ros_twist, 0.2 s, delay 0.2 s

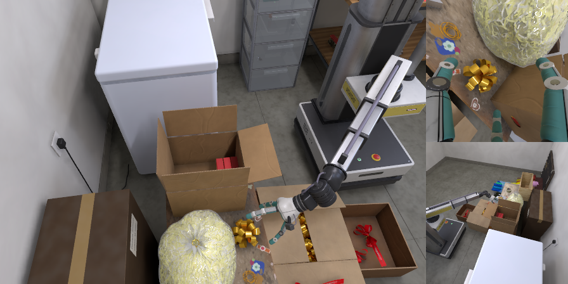R 601 -736 152, 3 -79 -62, -86 -34 39, 142, tips 0 -82 147, 71 41 147, -71 41 147. Camera 1000 -946 1184, -61 6 -79, 13 99 -3

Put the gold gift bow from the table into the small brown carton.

twist: {linear: {x: 0.000, y: 0.000, z: -0.095}, angular: {x: 0.00, y: 0.00, z: 0.00}}
gripper: {position: 0.142}
thumb: {thumb_x: 0.000, thumb_y: 0.000, thumb_z: 0.000}
index: {index_x: 0.000, index_y: 0.000, index_z: 0.000}
middle: {middle_x: 0.000, middle_y: 0.000, middle_z: 0.000}
